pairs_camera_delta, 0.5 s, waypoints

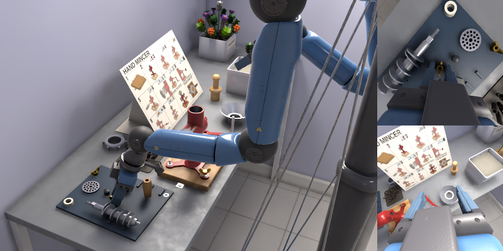R 203 -221 1456, -53 27 80, 71 -38 60, 78. L -215 213 1253, -39 78 48, -8 -55 83, 27. Base. Camera 901, 1 -83 -55

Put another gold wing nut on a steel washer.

R: position x=+0 y=+0 z=+0 | L: position x=+0 y=-3 z=-2 rotation rx=+0.0 ry=+0.1 rz=+0.1 grip=-27 | base forward=+0 left=+0 turn_left=+0.0
